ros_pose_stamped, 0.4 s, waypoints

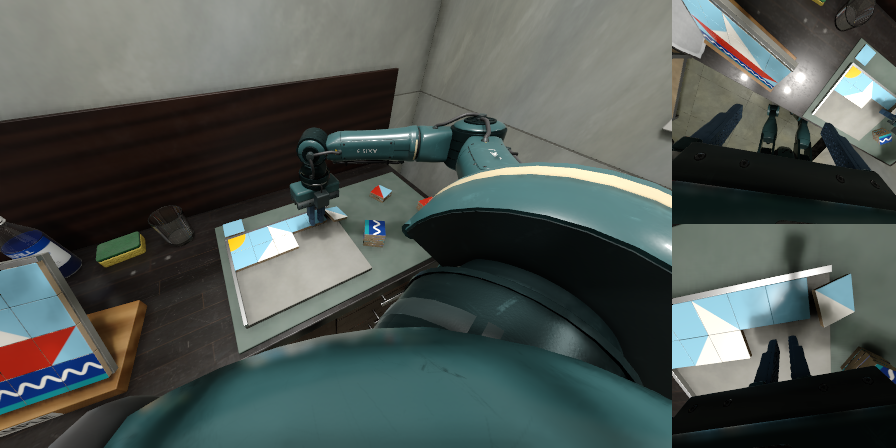R 434 -323 70, 2 3 -100, -25 -97 -4, 15. L 462 122 375, 0 0 -100, 1 -100 0, 110. Base. Head -45 46. Camera 87 -56 500, 49 -49 -72, -70 -71 0
right_pose: {position: {x: 0.4337, y: -0.3232, z: 0.0696}, orientation: {x: -0.992, y: 0.127, z: -0.008, w: 0.018}}
right_gripper: {position: 0.0146}
left_pose: {position: {x: 0.4623, y: 0.1220, z: 0.3748}, orientation: {x: -1.000, y: -0.004, z: 0.002, w: 0.001}}
left_gripper: {position: 0.1100}
base: {forward: 0.0000, left: 0.0000, turn_left: 0.000}
head: {pan: -0.779, tilt: 0.803}

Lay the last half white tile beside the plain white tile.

right_pose: {position: {x: 0.4410, y: -0.4236, z: 0.0710}, orientation: {x: -0.985, y: 0.052, z: -0.043, w: 0.160}}
right_gripper: {position: 0.0651}
left_pose: {position: {x: 0.4623, y: 0.1219, z: 0.3748}, orientation: {x: -1.000, y: -0.004, z: 0.002, w: 0.001}}
base: {forward: -0.0002, left: 0.0000, turn_left: 0.000}
